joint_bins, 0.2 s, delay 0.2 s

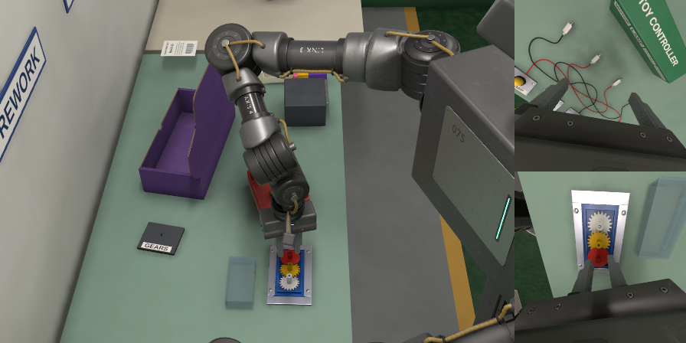R joints 84 42 -119 131 -67 -25 93, 342 -279 54, 0 0 -100, 99 -14 0, 27. L joints 53 -11 -16 57 16 -111 14, 669 96 142, 0 0 -100, 19 -98 0, 110. Torso joints 769. Camera 689 609 1240, -22 -68 -70, -94 35 -4

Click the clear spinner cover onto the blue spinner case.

130 121 135 101 129 144 128 155 128 128 128 129 128 127 128 255 128
